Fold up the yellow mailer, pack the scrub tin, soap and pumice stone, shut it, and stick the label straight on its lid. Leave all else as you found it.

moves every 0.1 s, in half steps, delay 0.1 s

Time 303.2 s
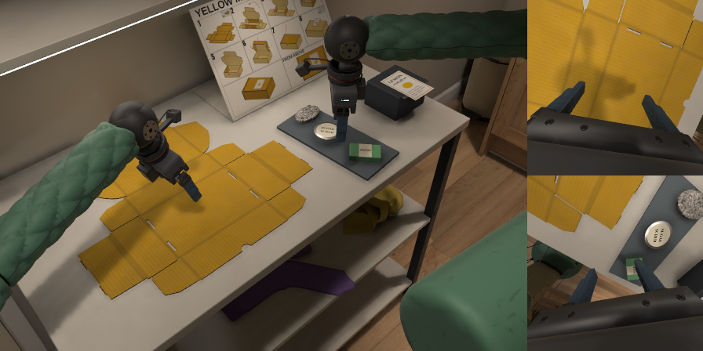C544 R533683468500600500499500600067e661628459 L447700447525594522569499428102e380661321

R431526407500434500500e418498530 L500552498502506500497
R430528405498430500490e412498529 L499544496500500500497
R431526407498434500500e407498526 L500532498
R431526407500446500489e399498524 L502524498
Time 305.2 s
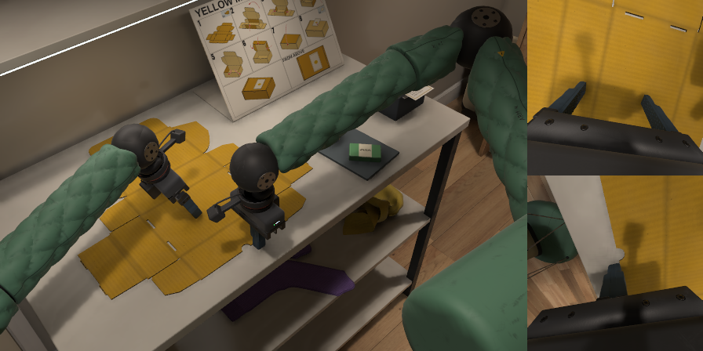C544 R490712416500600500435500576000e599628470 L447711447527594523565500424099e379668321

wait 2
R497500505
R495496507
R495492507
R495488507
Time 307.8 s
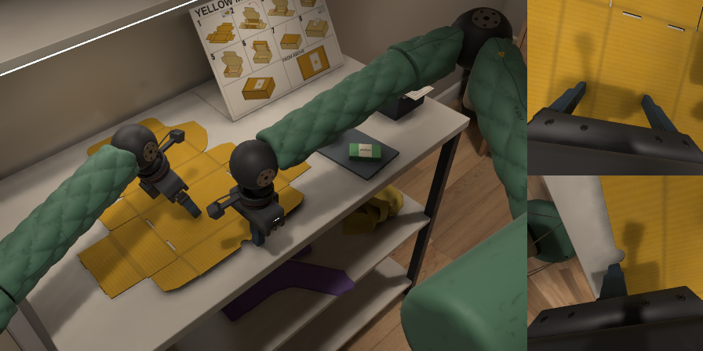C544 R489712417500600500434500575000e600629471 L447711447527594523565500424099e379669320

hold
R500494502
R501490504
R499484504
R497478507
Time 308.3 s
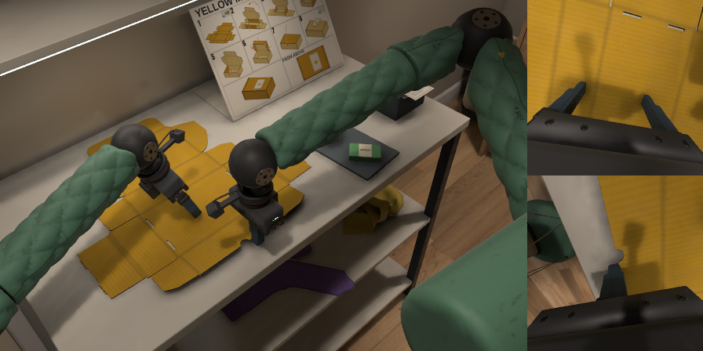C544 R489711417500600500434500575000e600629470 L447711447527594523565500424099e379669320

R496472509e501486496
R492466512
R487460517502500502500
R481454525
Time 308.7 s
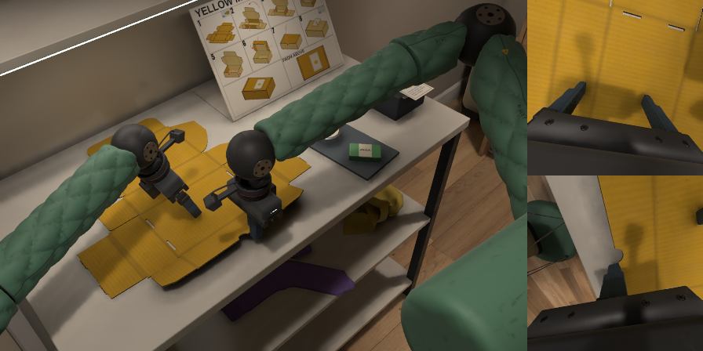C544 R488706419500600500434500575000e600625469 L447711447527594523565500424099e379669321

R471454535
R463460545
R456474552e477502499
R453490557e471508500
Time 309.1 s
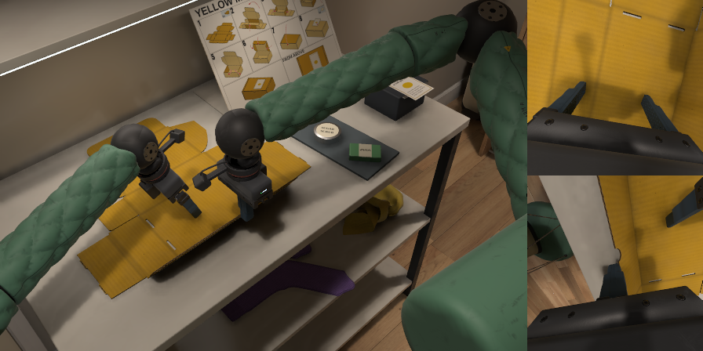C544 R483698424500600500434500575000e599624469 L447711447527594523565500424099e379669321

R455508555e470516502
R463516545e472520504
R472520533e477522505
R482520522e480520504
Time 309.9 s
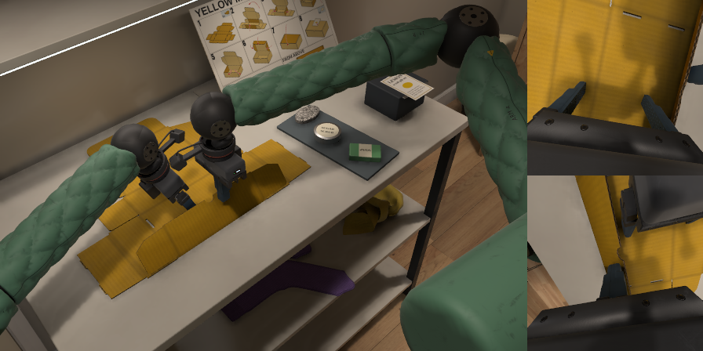C544 R471700438499600501434499575000e592626469 L447711447527594523565500424099e379669320

R571508487e557508508
R589512495500500500534e573514509
R597514502e586518508
R598514501500500500522e589518505
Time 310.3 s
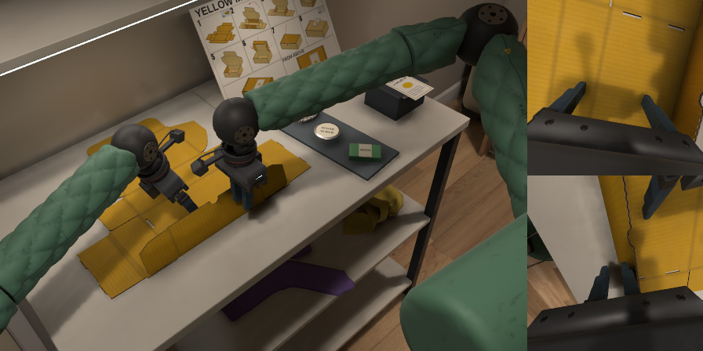C544 R484702435499600501434499575033e604627470 L447711447527594523565500424099e379669321

R598512501e588518501
R596512500500500498522e590520499
R594514500e589524497
R587514506498500498503e585524494
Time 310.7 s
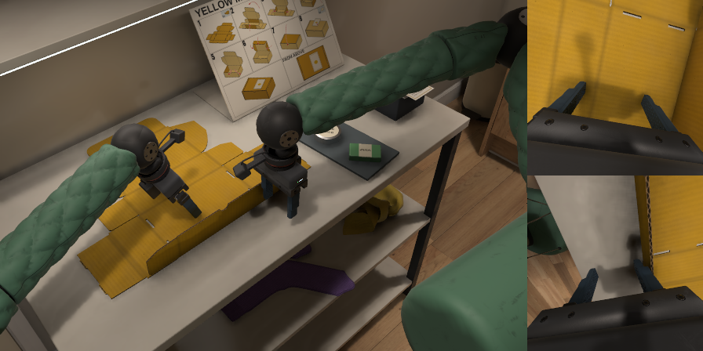C544 R503705435499600501434499575075e623629470 L447711447527594523565500424099e379669320

R537508539e545518499
R481504572e493514506
R442502574e451508511
R430500554e435504512
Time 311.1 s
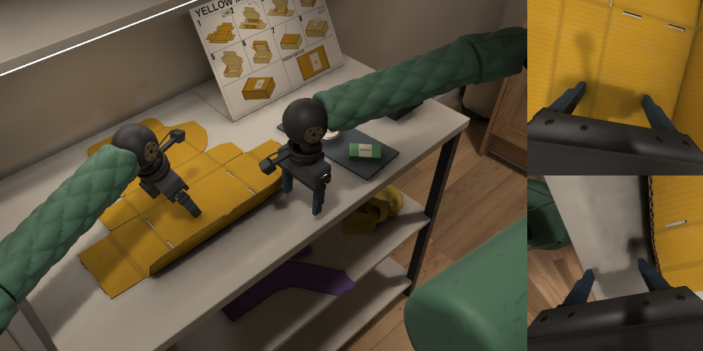C544 R512707443499600500434500575078e633633469 L447711447526594523565500424099e379669320

R423498523e419502511 L504526499
R419498495502500502490e412496509
R424498469e411494505
R435498453502500502463e416494502
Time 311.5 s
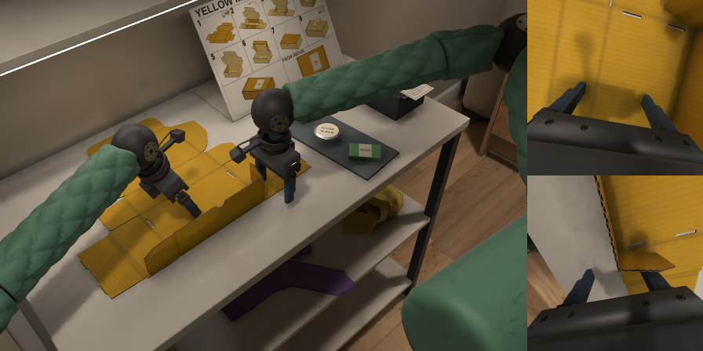C544 R497707449500600500434500575077e619632471 L447711447527594523565500424099e379669320

R453498451500500500500e433498500
R469498462500500500473e453500500
R481498479e469504500
R489498496500500502493e484506501
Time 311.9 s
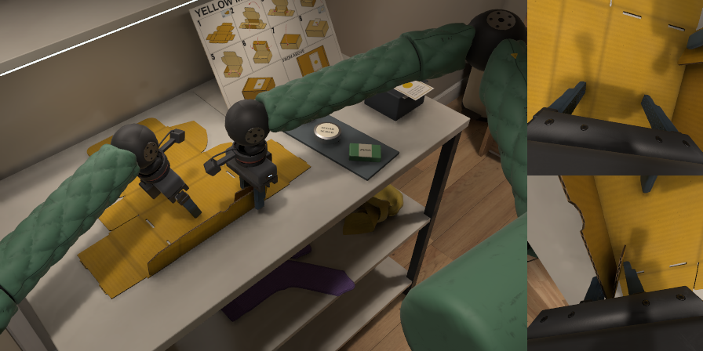C544 R486707441500600501434499575021e606630471 L447711447527594523565500424099e379669320

R493498504
R497498503498500500497
hold
R502496500500500500519
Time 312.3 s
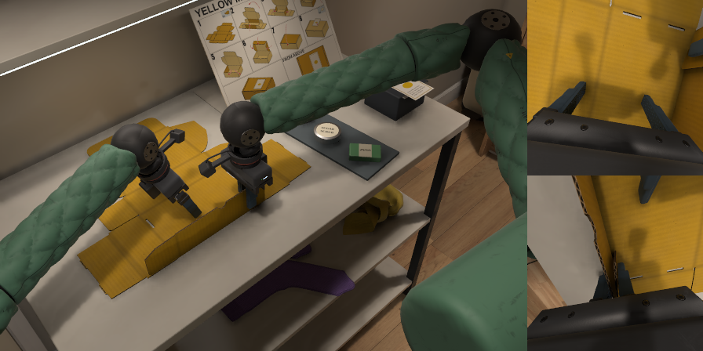C544 R484707440499600500434499575011e604630471 L447711447527594523565500424099e379669320

R503478497
R505452497
R508422500e512470491
R510404510e516464488
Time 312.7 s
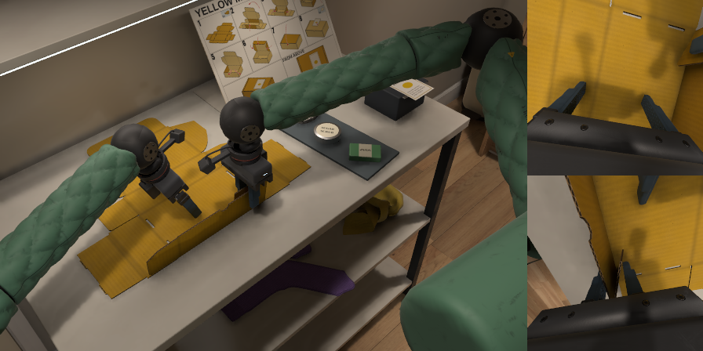C544 R484703440499600501434499575031e605629471 L447711447527594523565500424099e379669320

R514420544e523480493
R515448579500500498493e527500500
R516484603e526518507
R515506607500500500488e518526508
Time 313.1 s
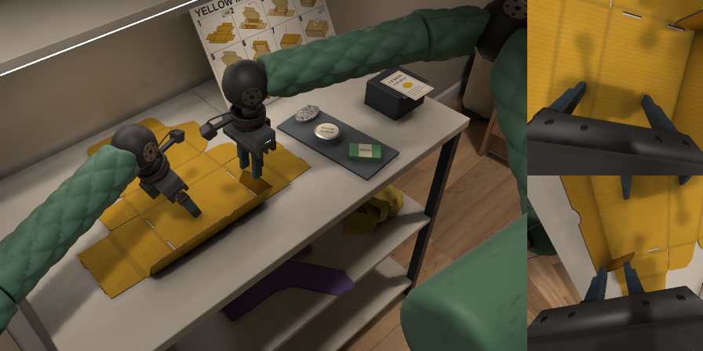C544 R487688448499600501434499575025e611623469 L447711447527593523565500424099e379669320

R513518608e512532510
R506524605500500500494e502532510
R495536601e486534511
R483548594502500500495e470538513
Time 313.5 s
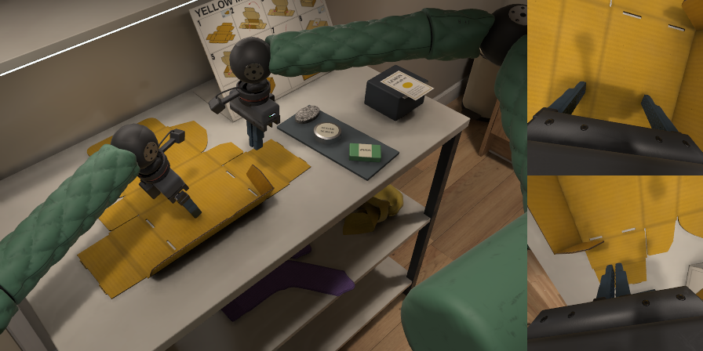C544 R489691471500600500434500575004e615628470 L447711447527594523565500424099e379669320

R471558584e456544514
R464566577e445542512
R465560565
R472550551
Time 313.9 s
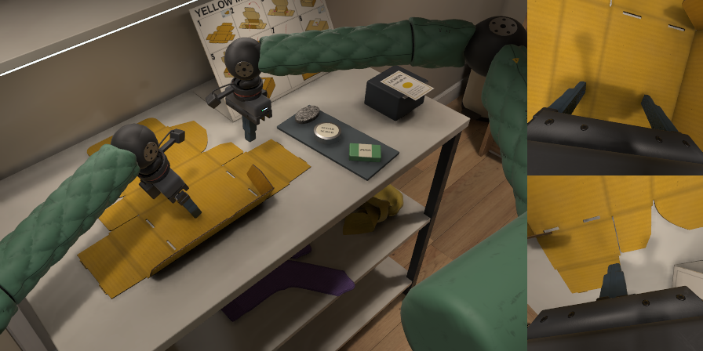C544 R483704491500600500434500575000e606637473 L447711447527594523565500424099e379669320

R483538526
R491530506
R495518495
R492508491
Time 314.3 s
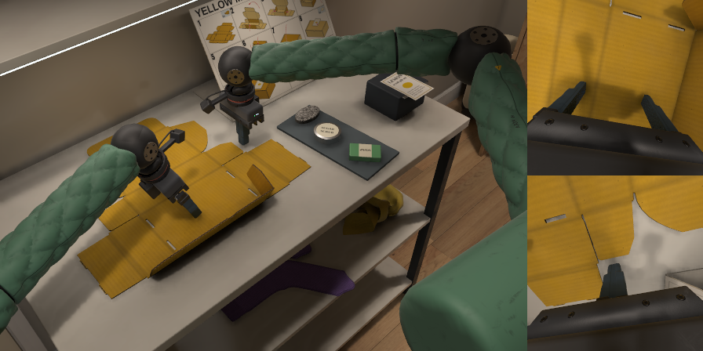C544 R480711496500600500434500575000e604640474 L447711447527594523565500424099e379668320

R492500490
R490500490
hold
R497500497
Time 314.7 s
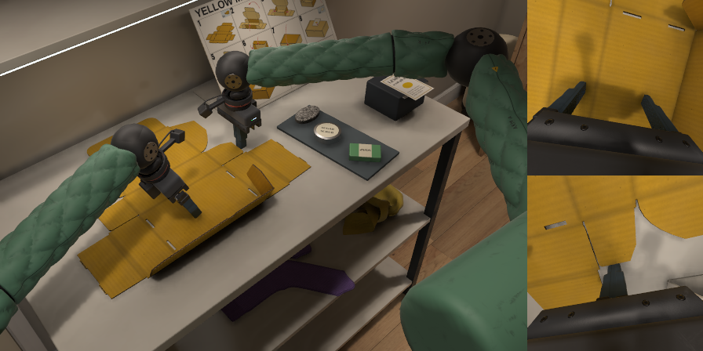C544 R478712494500600501434500575000e602641474 L447711447527594523565500424099e379669320

R497500497
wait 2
R497498497
R495496495
R495492495e487498499
R495488495
R494480493
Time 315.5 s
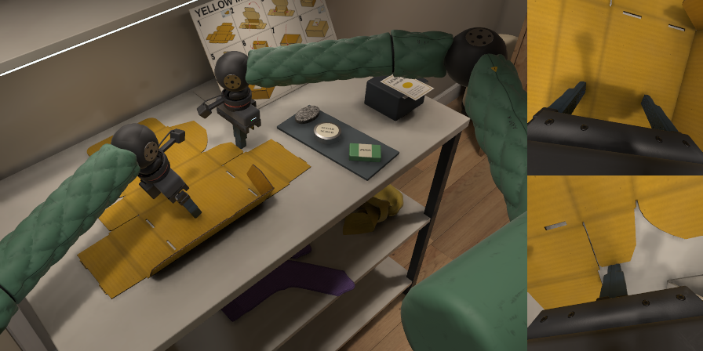C544 R478712494501600501434500575000e602640474 L447711447526594523565500424099e379668320

R492476493
R490470490
R487466486
R479460480
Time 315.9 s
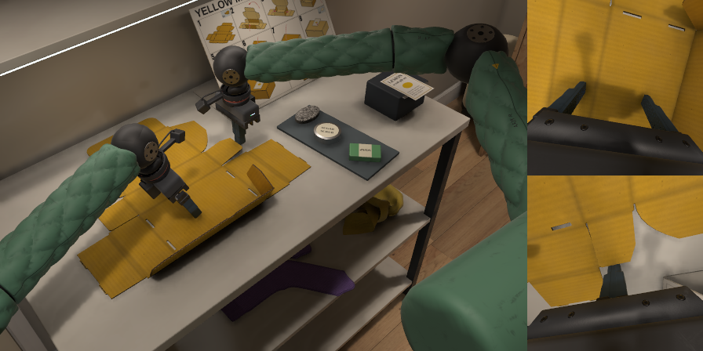C544 R478708494501600501434500575000e601638473 L447711447526594523565500424099e379668320

R472458473
R459460464498500502500e459484492
R451466455
R446480450
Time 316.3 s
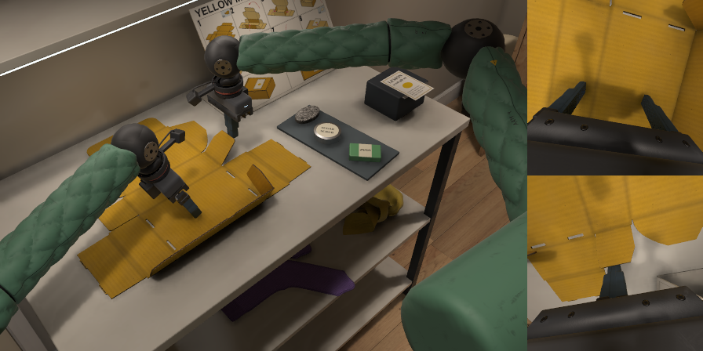C544 R473700490500600501434499575000e597634472 L447711447527594523565500424099e379669320

R444498449
R447514452e441512494
R451526455e443512494
R464536465e452520496
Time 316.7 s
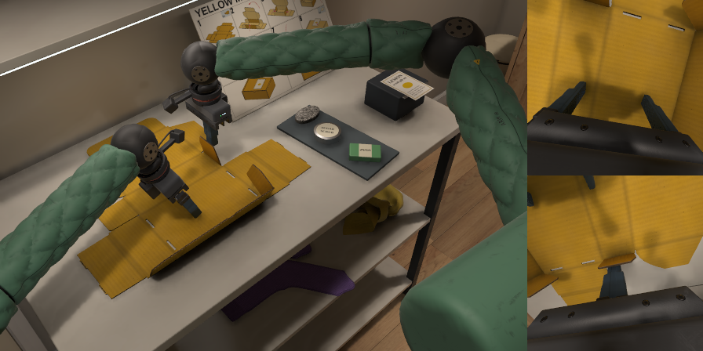C544 R461699480500600501434499575000e587633470 L447711447527594523565500424099e379669320

R471544471e459528499
R482544483e469528500
R490536490 L504524501
R499520496 L504510501
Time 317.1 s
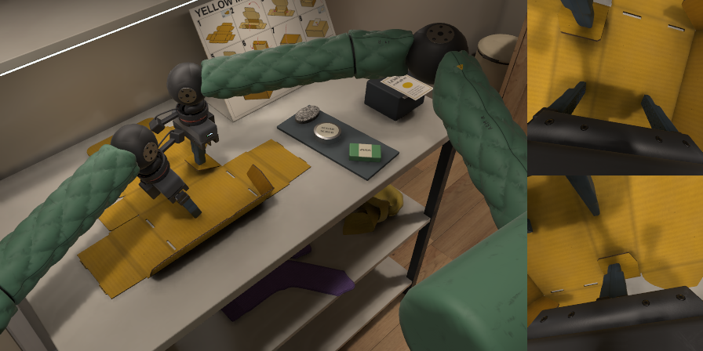C544 R454709474500600501434499575000e580637470 L447711447527594523565500424099e379669320

R502502498 L504494499
R502478500 L499476496
R503454495500500502518 L494456491
R504436483497500505500 L487428476499500504500e498464492
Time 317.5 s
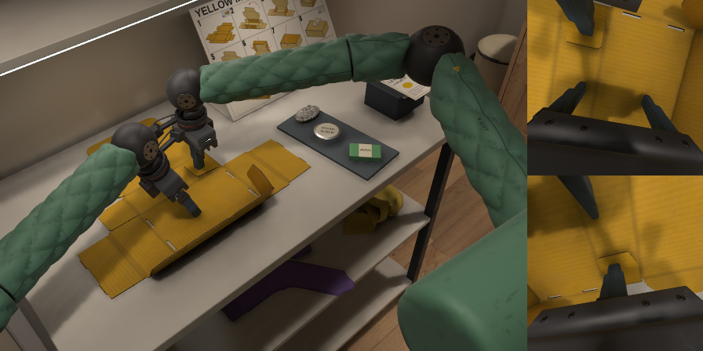C544 R454709474500600500434500575000e580637470 L447710447527594522565499424099e379668320

R505436466495500507537e503486497 L483408461495500507495
R508456451493500508500e504492499 L485400450492500510500
R509478439493500508528e505504503 L489412441491500508493
R511506436491500508500e510520508 L500430426491500508500
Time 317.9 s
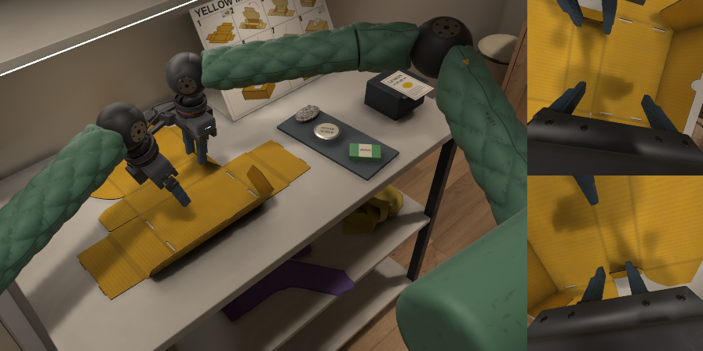C544 R454697468496600498434499575037e583631469 L443694440523595520565500424098e378658316

R511522436491500508518e512526510 L516450413491500508497
R515528435491500508500e510530510 L528474404492500510500
R515526435491500508515e508528509 L536488400492500510497
R513526438491500508500 L541498395490500508500
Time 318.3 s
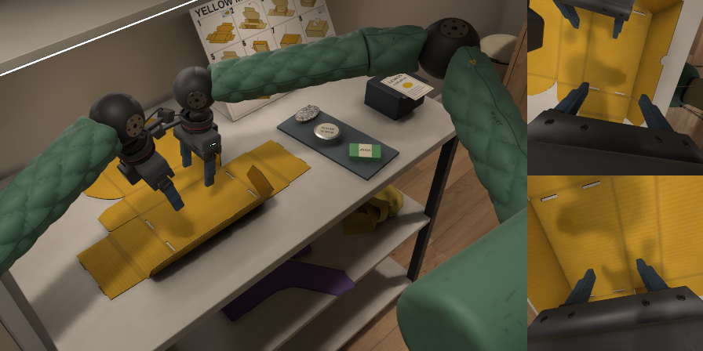C544 R457702453490599492434499575083e588635471 L446683421516598515566501425086e376650303

R512524442493500508511 L543498397490500508500
R510522451495500507500 L542500399491500508500
R510520459495500505500 L542504401491500508495e494496464
R507524476 L539522404491500508500e494500464
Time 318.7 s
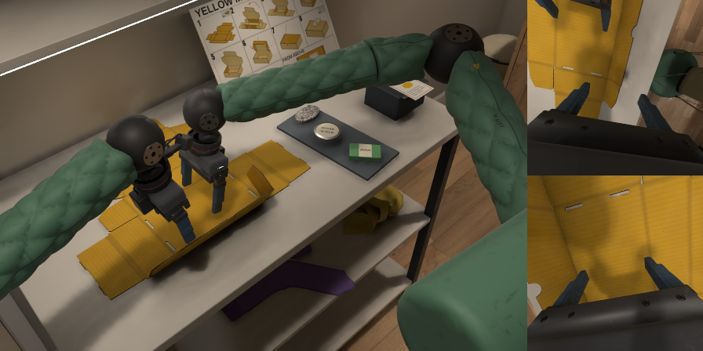C544 R458706443485598488434499575100e590637472 L453683402511599510566500425086e374649297

R504528491 L533542417491500508497
R502530500 L520572442490500508500
R500524500 L508592470490500508500
R500522500 L500592492491500508500
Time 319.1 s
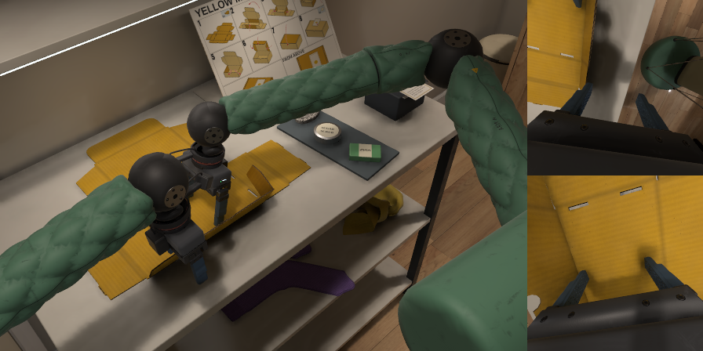C544 R459711440484598487434500575100e590641473 L459694385504600504566500425078e373652291

R500528500e490516502 L498578500495500507500e500532518
L498548502497500505500
L500518502498500502497
R500528500 L500500502500500500497
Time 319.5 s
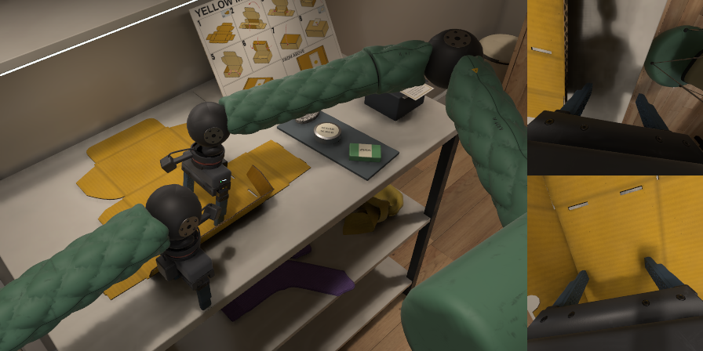C544 R459711440485598487434500575100e590640473 L458707384500600500566500425078e373656293

L502496502500500500497
hold
hold
hold
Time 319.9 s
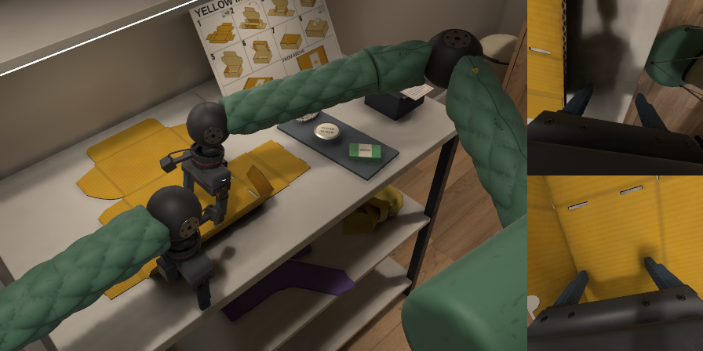C544 R459711440485598487434500575100e590640473 L458707385500600500566500425075e373656293

hold
hold
L502494500
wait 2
L502498502
hold
L497498505500500500503
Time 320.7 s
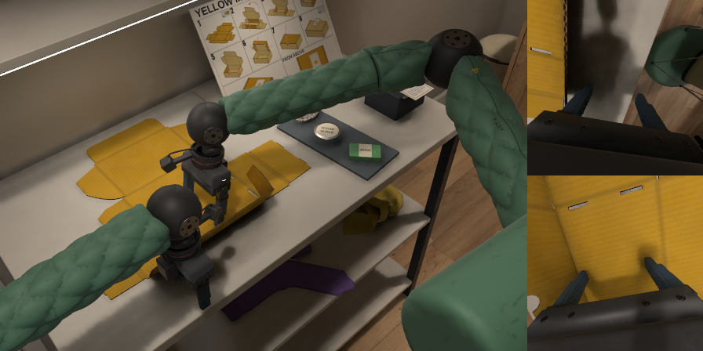C544 R459711440485598487434500575100e590640473 L458707385500600500566500425075e373656293

L466500524
L434500547500500500505
L432500564e500506508
L452500572e506502536
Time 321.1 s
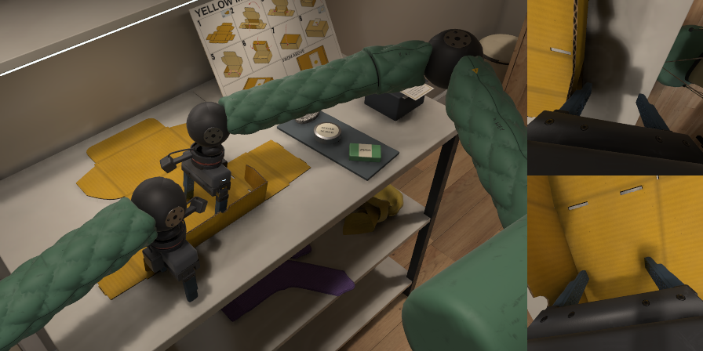C544 R459711440485598487434500575100e589641473 L450707391500600500566500425080e373657292

L486498579e509502561
L514498583500500500488e516500583
L540496573e519496586
L556496560500500502460e520496584
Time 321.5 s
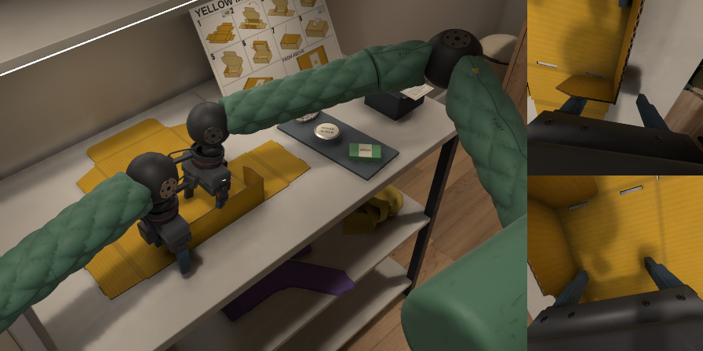C544 R459711440485598487434500575100e590641473 L448707407501600499566499425072e375657303

L556498541e520500571
L543498528502500500473e514500548
L524500517e508504527
L506498511500500500492
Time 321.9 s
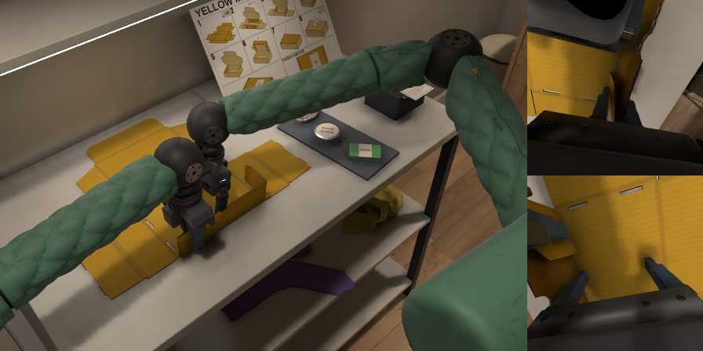C544 R459711440485598487434500575100e589640473 L457707415500600500566500425020e378656316

L499498506
L501498504
hold
L502494500500500500517
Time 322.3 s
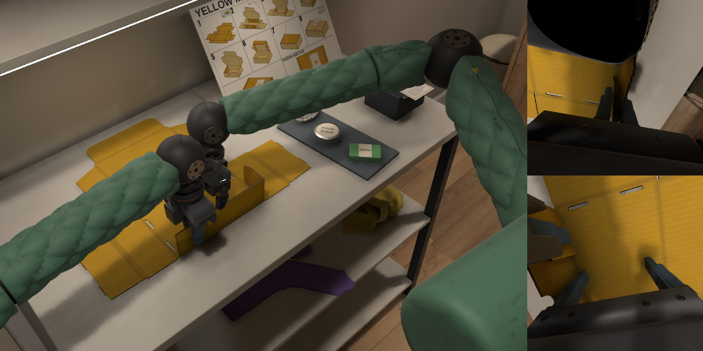C544 R459711440485598487434500575100e590640473 L457707416500600500566500425013e379656318

L503476497
L503452495
L499422494
L488404492e502460489
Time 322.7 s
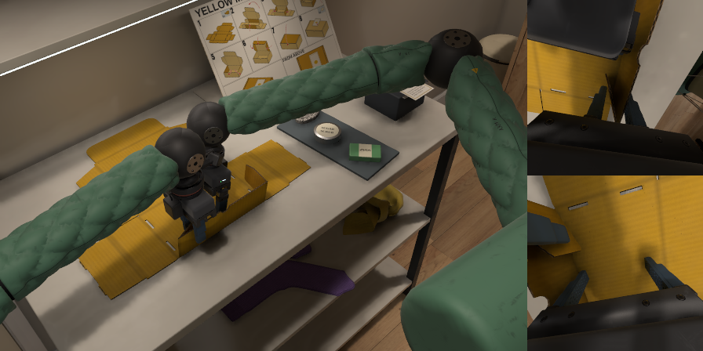C544 R459711440485598487434500575100e590640472 L458701416500600500566500425030e379654318

L456418493e493470469
L423448494500500500493e489490457
L399484497e483512448
L389506499500500500483e483522448
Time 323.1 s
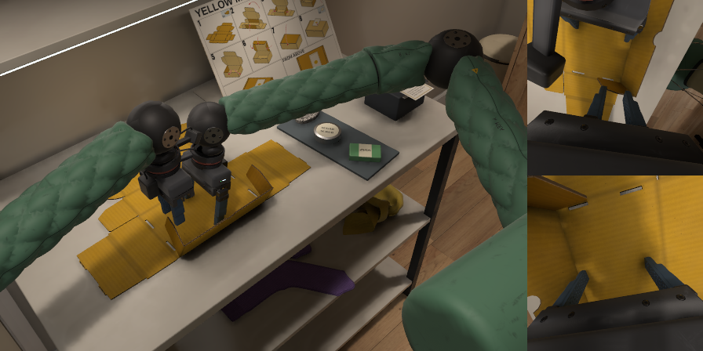C544 R459711440485598487434500575100e589641473 L447687415500600500566500425024e378648312

L390518503e486522456
L395524506500500500494
L400534520
L410546530500500502495
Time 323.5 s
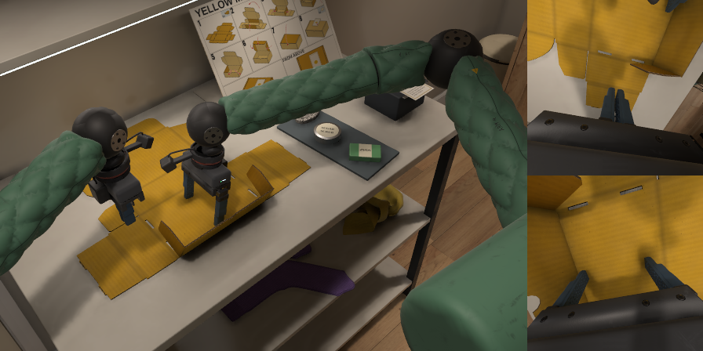C544 R459711440485598487434500575100e590641472 L424692416501600500566500425004e375651302

L421560540
L428564544e503526524
L444558543
L455548536
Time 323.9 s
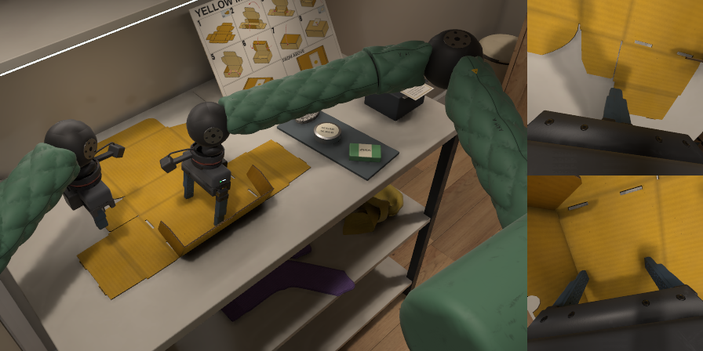C544 R459711440485598487434500575100e590641472 L407704424500600500566500425000e374657302

L476538524
L494530511
L510518506
L511508506
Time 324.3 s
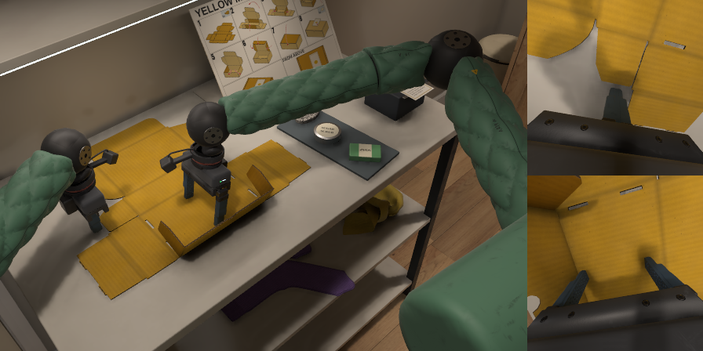C544 R459711440485598487434500575100e590641472 L403712428500600500566500425000e375661305

L512500508
L510498508
L510498506
hold
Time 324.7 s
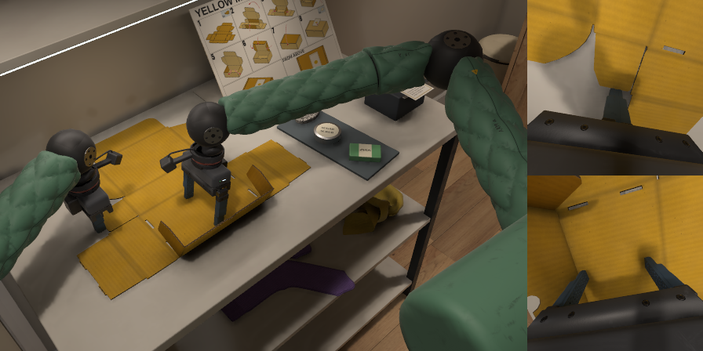C544 R459711440485598487434500575100e590641472 L404713429500600500566500425000e375661306

hold
hold
L509494504
L509490504
L510486506
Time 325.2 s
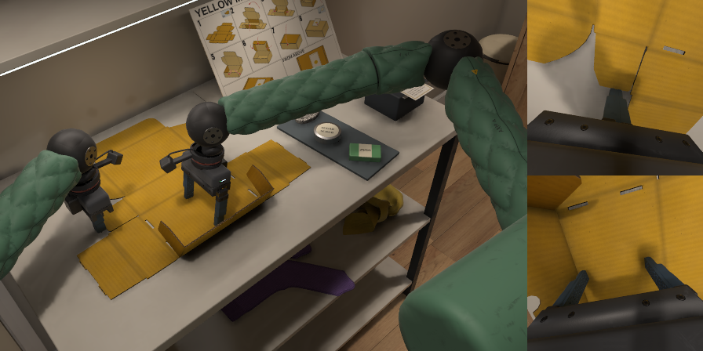C544 R459711440485598487434500575100e590641472 L404712429499600499566500425000e375661307

L510482506
L511478506
L514470509
L519466512
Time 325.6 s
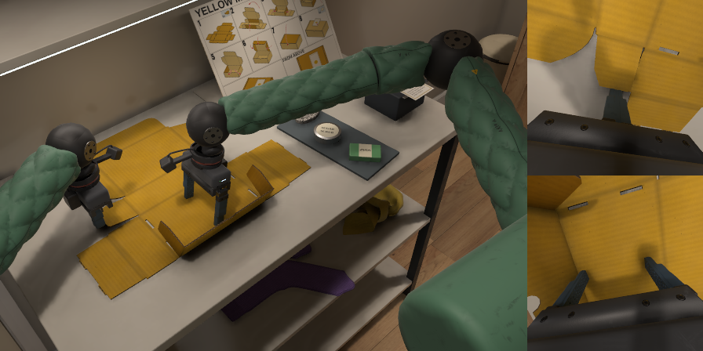C544 R459711440485598487434500575100e590641472 L404709429499600500566500425000e375660307

L526460517
L534458523
L542462534e514486544
L550468542e518486553
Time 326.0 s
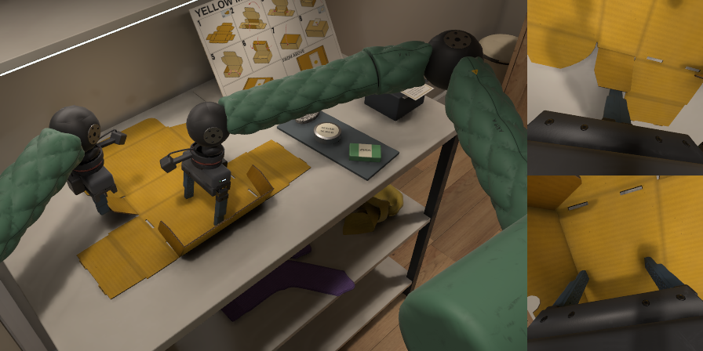C544 R459711440485598487434500575100e590641472 L409701433499600500566500425000e377657311

L555484547e522492563
L560496550e525498568
L555512547
L550524542
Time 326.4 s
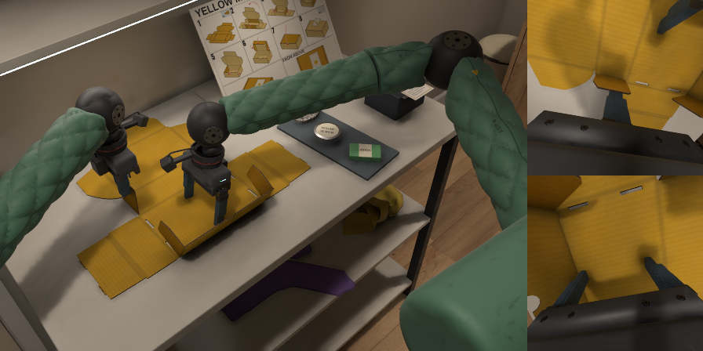C544 R459711440485598487434500575100e590641472 L420698442500600500566500425000e381654322

L543538536
L532544526
L522544516
L512536510
